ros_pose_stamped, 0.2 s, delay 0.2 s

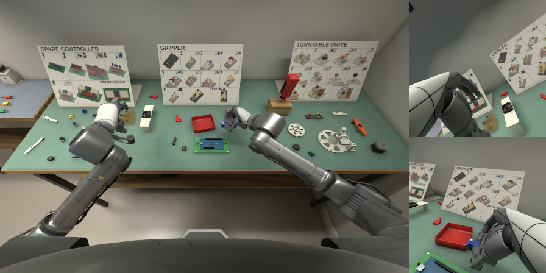R 605 -94 934, 8 52 -85, 98 11 16, 0, tips 18 40 122, 19 64 123, 7 48 68, -11 46 61. L 550 307 1041, 49 8 -87, -85 -15 -50, 69, tips 12 -8 134, 26 -94 135, 7 -93 135, -11 -43 71. Base. Head 0 55. Camera 126 0 1530, 57 0 -82, 0 -100 0
right_pose: {position: {x: 0.6054, y: -0.0935, z: 0.9344}, orientation: {x: -0.626, y: -0.731, z: -0.232, w: 0.141}}
right_gripper: {position: 0.0000}
right_thumb: {thumb_x: 0.0180, thumb_y: 0.0402, thumb_z: 0.1218}
right_index: {index_x: 0.0187, index_y: 0.0638, index_z: 0.1232}
right_middle: {middle_x: 0.0069, middle_y: 0.0478, middle_z: 0.0679}
right_ring: {ring_x: -0.0108, ring_y: 0.0459, ring_z: 0.0608}
left_pose: {position: {x: 0.5495, y: 0.3073, z: 1.0409}, orientation: {x: -0.741, y: 0.621, z: -0.167, w: 0.195}}
left_gripper: {position: 0.0695}
left_thumb: {thumb_x: 0.0116, thumb_y: -0.0080, thumb_z: 0.1339}
left_index: {index_x: 0.0261, index_y: -0.0939, index_z: 0.1355}
left_middle: {middle_x: 0.0071, middle_y: -0.0935, middle_z: 0.1355}
left_ring: {ring_x: -0.0106, ring_y: -0.0434, ring_z: 0.0713}
base: {forward: 0.0000, left: 0.0000, turn_left: 0.000}
head: {pan: 0.001, tilt: 0.959}

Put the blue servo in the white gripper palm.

right_pose: {position: {x: 0.5676, y: -0.0021, z: 0.9527}, orientation: {x: -0.339, y: -0.908, z: -0.190, w: 0.159}}
right_thumb: {thumb_x: 0.0180, thumb_y: 0.0472, thumb_z: 0.1195}
right_index: {index_x: 0.0202, index_y: 0.0576, index_z: 0.1204}
right_middle: {middle_x: 0.0069, middle_y: 0.0479, middle_z: 0.0678}
right_ring: {ring_x: -0.0108, ring_y: 0.0457, ring_z: 0.0610}
left_pose: {position: {x: 0.5494, y: 0.3073, z: 1.0409}, orientation: {x: -0.741, y: 0.621, z: -0.167, w: 0.194}}
left_gripper: {position: 0.0694}
left_thumb: {thumb_x: 0.0120, thumb_y: -0.0075, thumb_z: 0.1339}
left_index: {index_x: 0.0261, index_y: -0.0940, index_z: 0.1355}
left_middle: {middle_x: 0.0071, middle_y: -0.0936, middle_z: 0.1355}
left_ring: {ring_x: -0.0106, ring_y: -0.0434, ring_z: 0.0711}
head: {pan: 0.003, tilt: 0.959}
